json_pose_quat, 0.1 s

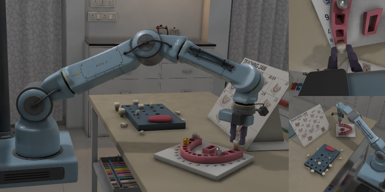R 669 -269 75, -1 -1 -100, -52 85 0, 23. Base. Camera 41 -1372 494, 26 94 -23, 96 -26 3
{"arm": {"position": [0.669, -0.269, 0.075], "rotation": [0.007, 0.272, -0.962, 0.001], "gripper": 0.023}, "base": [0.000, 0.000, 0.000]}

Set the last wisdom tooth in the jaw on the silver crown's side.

{"arm": {"position": [0.669, -0.269, 0.070], "rotation": [0.007, 0.276, -0.961, 0.001], "gripper": 0.017}}
